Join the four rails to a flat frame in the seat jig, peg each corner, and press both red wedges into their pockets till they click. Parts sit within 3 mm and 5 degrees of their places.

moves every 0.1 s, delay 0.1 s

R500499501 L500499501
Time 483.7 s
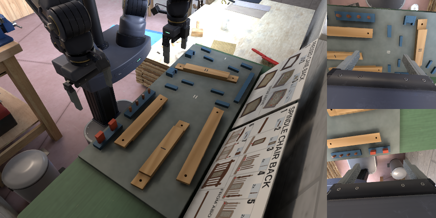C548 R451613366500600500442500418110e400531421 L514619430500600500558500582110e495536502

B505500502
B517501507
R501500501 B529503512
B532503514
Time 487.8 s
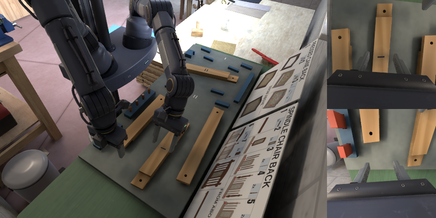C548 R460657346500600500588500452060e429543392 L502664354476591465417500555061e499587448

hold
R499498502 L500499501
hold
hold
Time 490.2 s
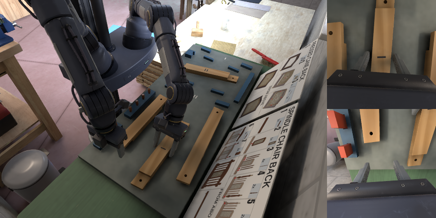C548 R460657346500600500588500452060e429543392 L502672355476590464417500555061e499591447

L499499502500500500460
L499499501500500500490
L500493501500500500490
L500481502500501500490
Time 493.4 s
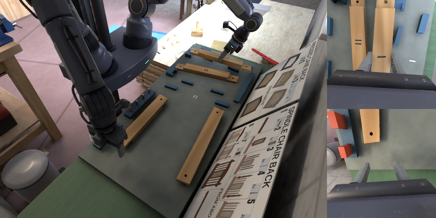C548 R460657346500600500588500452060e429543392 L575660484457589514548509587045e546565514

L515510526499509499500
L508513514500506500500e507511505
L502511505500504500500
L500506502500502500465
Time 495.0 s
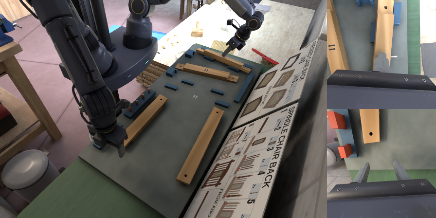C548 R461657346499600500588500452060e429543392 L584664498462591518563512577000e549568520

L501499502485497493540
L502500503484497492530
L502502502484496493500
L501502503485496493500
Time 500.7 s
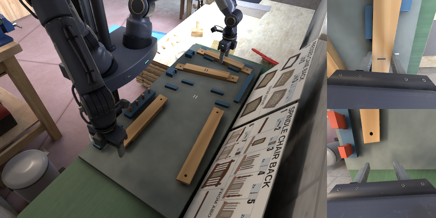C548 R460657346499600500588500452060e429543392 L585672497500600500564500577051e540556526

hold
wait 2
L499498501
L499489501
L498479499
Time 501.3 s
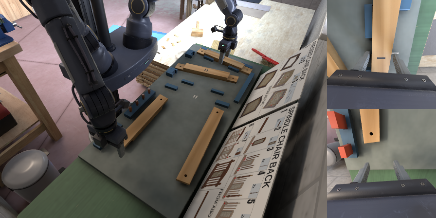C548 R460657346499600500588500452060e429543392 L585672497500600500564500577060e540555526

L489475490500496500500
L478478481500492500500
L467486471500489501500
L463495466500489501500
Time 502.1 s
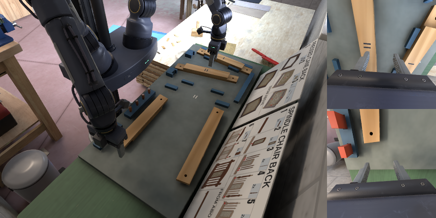C548 R460657346499600500588500452060e429543392 L564662477500600500544500590060e529545517

L482503484500494500500
L488506491500496500500
L494505496
hold
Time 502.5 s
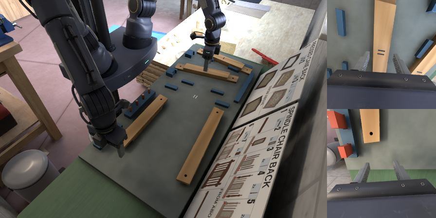C548 R460657346500600500588500452060e429543392 L557664471500600501536499593060e527545510

hold
L500510501
L500520501
L500522501
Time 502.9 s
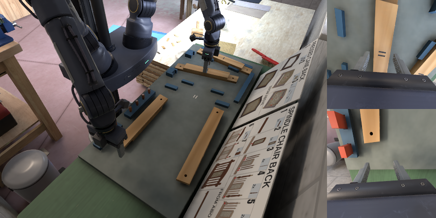C548 R460657346500600500588500452060e429543392 L557667471500600501536499593060e528545509

L500517501499500501500
L499509501
hold
hold
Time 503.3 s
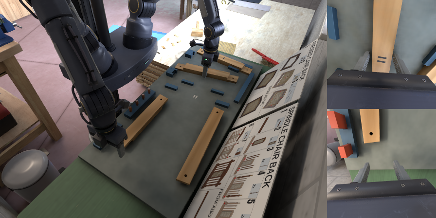C548 R460657346500600500588500452060e429543392 L557673471499600500536500593060e531550506

hold
L500499501500500499460
L500500501500500499460
L499500501500500500460
hold
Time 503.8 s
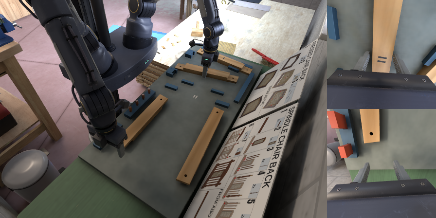C548 R460657346500600500588500452060e429543392 L557673471500600500536500593060e531549506

L500499501500500500460
L500499500500500500490
L500497500500500500490
L499486501500500500490
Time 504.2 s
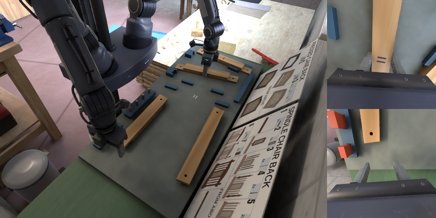C548 R460657346500600500588500452060e429543392 L557673471500600500536500593045e531550506

L499474499
L495467490500501499500
L491467478502502499500
L485477464503503498500
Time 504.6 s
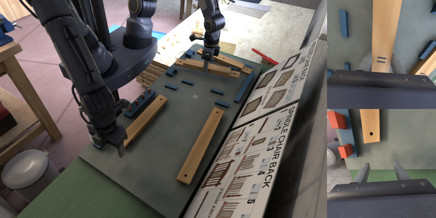C548 R460657346499600500588500452060e429543392 L556663468500600501537499593045e527545509

L481491454503504498500e493505470
L480500450503504498500
L481503452503504499500
L483509459503504499500
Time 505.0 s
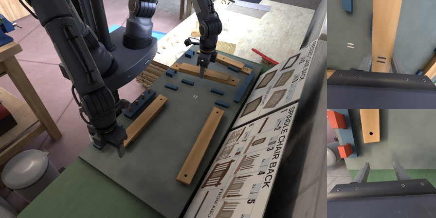C548 R460657346499600500588500452060e429543392 L549659449503600506542494591045e523546498

L487514470502503499500
L492516483501502499500
L497514494500501499500
L500509500
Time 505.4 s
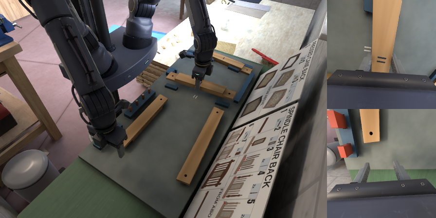C548 R460657346500600500588500452060e429543392 L544665437504600509545490589045e521552485

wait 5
L500499502
hold
hold
hold
hold
L500502502
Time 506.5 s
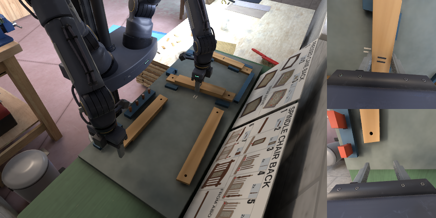C548 R460657346500600500588500452060e429543392 L545667437505600509545490589045e521553484

L499504502
L499505502
L499503500
L499502499
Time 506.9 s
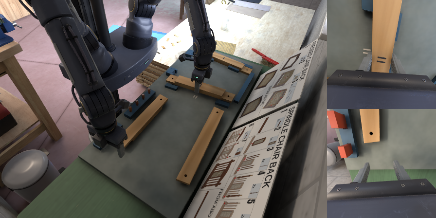C548 R460657346500600500588500452060e429543392 L544669437504600509545490589045e522554483

L499501498
L499503499498500501500
L500504500497500501500
L500504500495500502500
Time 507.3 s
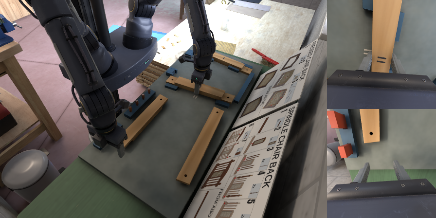C548 R460657346500600500588500452060e429543392 L544670437504600508545491589045e522555482

L501504499495500502500
L502504499495500502500
L501504500497500502500
L501502500
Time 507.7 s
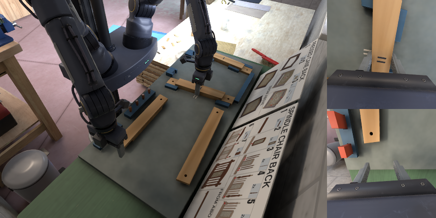C548 R460657346500600500588500452060e429543392 L545673437501600502545498589045e525556484

L501501500499500500500
hold
hold
L501500500500500499515
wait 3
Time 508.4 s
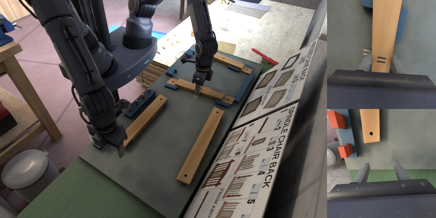C548 R460657346500600500588500452060e429543392 L545673437500600501546499589045e526556485

hold
hold
hold
L499497502
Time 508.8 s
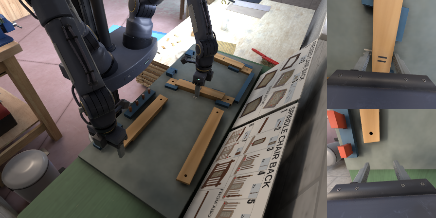C548 R460657346500600500588500452060e429543392 L545673436500600501546499589060e526556485

L499487502
L498476500499502500500
L488470492499510500500
L476473484500520501500
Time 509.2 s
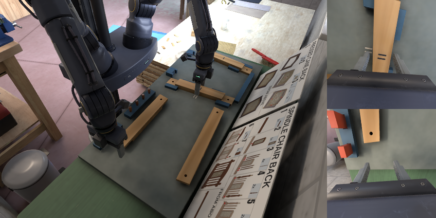C548 R460657346500600500588500452060e429543392 L545670436501600501546499589060e525553487

L463483476501529500500
L457493471500533500500
L452499468500535500500
L452500467500535500500
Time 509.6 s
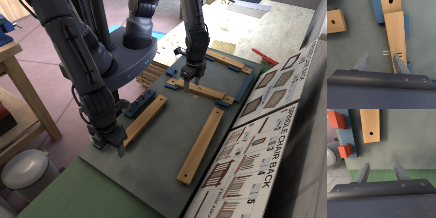C548 R460657346500600500588500452060e429543392 L534661428501600500571499570060e520551485

L452499468500535500500
L452499468500535500500
L452499468500535501500
L453500468499535501500
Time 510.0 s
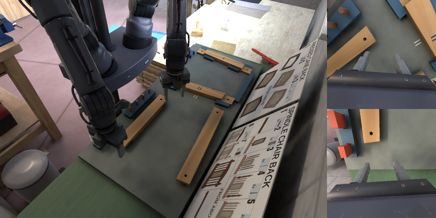C548 R460657346500600500588500452060e429543392 L512661412501600501598499520060e515555475

L454500469499534500500
L456500471499532500500
L462500474500527500500
L470502479500522500500
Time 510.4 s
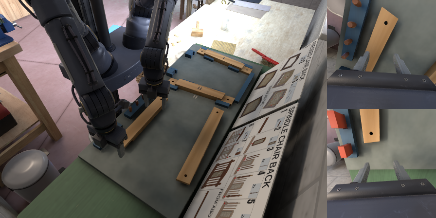C548 R460657346500600500588500452060e429543392 L492661399500600500596500470060e508562464

L480505487499517500500
L487508493499512500500
L494506497499506500500
hold
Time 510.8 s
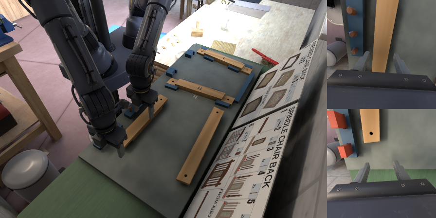C548 R460657346500600500588500452060e429543392 L483663392500600500585500448060e503568458

hold
L500500502500500500500
L500501502
L500507502e504507497
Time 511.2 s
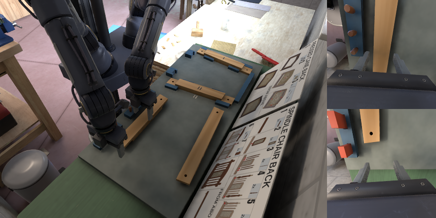C548 R460657346500600500588500452060e429543392 L482664391500600500584500445060e503568458

L500514502
L500515502
L500512501500500500500
hold
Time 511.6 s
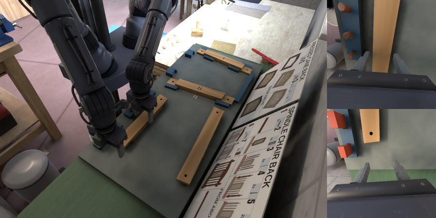C548 R460657346500600500588500452060e429543392 L482669392500600500584500445060e504571456

hold
hold
hold
L499500502500500500460
L499500502500500500460
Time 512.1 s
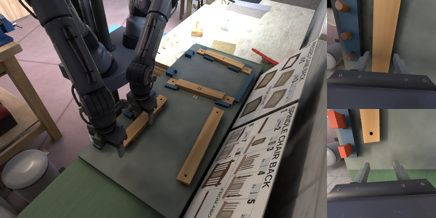C548 R460657346500600500588500452060e429543392 L482671392500600500584500445060e504572456

L500499501500500500460
hold
L500499501
L499500502500500500460
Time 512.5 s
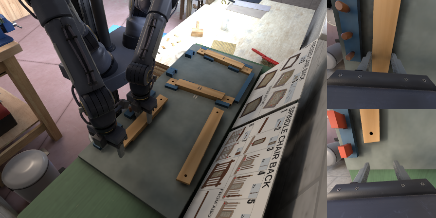C548 R460657346500600500588500452060e429543392 L482671392500600500584500445046e504572456

R501499502 L499498502500500500490
R507499503 L500488502500500500490
R514499505 L503476503500500500490
R522499506 L516470509500500501500
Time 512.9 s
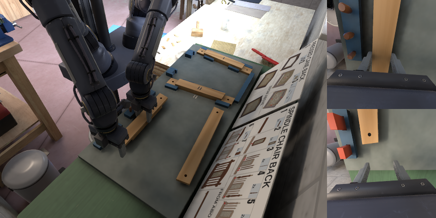C548 R462657346500600500588500452060e430543392 L482668392500600500584500445046e504572456

R529499508 L532472518
R534499509 L544481524501500502500
R536499510 L548491527
R537499509 L549498528502500502500
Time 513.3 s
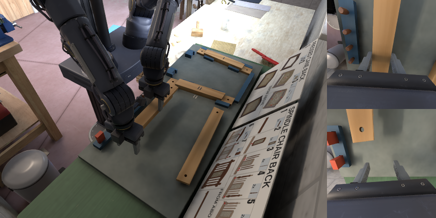C548 R474657349499600500588501452060e435544391 L496659399498600501583502445046e512564465

R538499510 L550498528
R538499510 L550498528501500502500
R536499510 L548498527
R536499509 L549499528501500501500
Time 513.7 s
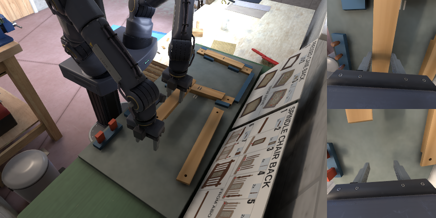C548 R490657353499600500588501452060e444547391 L517658411495600503583505445046e524562476

R536499509 L549499527501500501500
R537499510 L549499528501499502500
R538499510 L549499528
R536499509 L549499527501500501500e520509522
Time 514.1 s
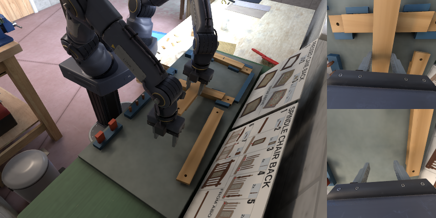C548 R506657356499600500588501452060e453550392 L538659422493600504583508445046e534562487

R536499509 L549498527502500501500
R537499510 L550499528502500502500
R537499510 L549499528
R535500509 L548499527501500501500
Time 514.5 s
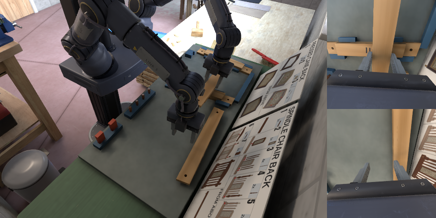C548 R520657359499600500588501452060e463556393 L556658432491599506583511445046e541565496

R532502508 L548498527501500501500
R529504507 L548499527501500501500
R524507506 L544500525501500501500
R518510505 L538503521501500501500
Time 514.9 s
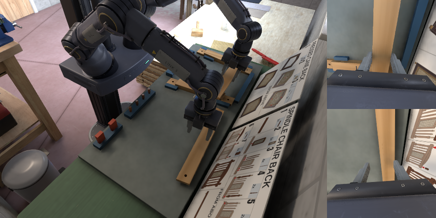C548 R535658363499600500588501452060e472562395 L579658444489599507583513445046e547570502

R513511504 L531507517
R507510502 L517511510
R502508501 L507512505501500500500
R500504500 L501508502
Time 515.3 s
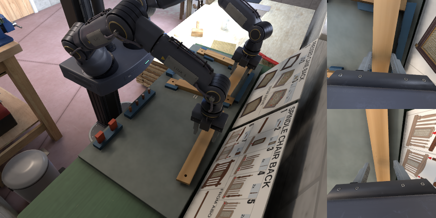C548 R540663364499600500588501452060e477568395 L590662450487599508583515446046e550577503

hold
R499500501
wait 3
R498499500 L498498500
L498498499
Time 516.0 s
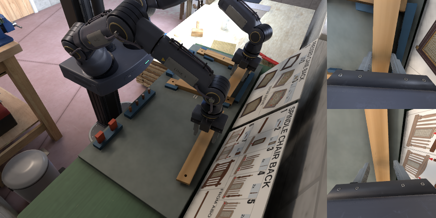C548 R540664364499600500588500452060e478569395 L591664451487599509583515446046e551579503

hold
hold
hold
R499500500 L499500501
R499501500 L499503501
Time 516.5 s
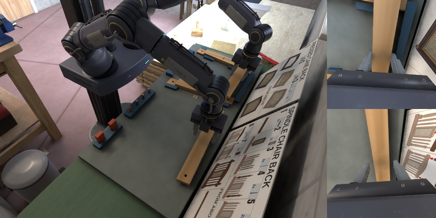C548 R540664364499600500588500452060e477569395 L590664450487599509583515446046e551579502

R499502500 L499505500
R499502501 L499505500
R499502501 L499504500
R499502501 L500503500
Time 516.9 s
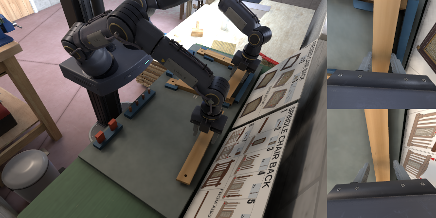C548 R540665364499600500588500452060e478569395 L590666450487599509583515446046e551580502

R499503500 L502501499
R499503500 L503500498
R499503500 L504500497
R499503501 L504499497
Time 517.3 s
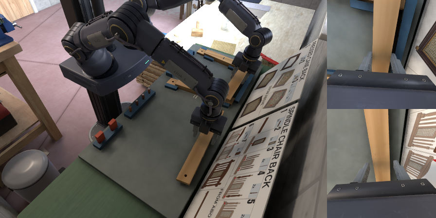C548 R540667364499600500588500452060e478570394 L591667449487599509582515446046e551581501

R499504501 L504499497
R499504501 L503499497
R499505500 L503500498
R498505500 L503500498499500498500
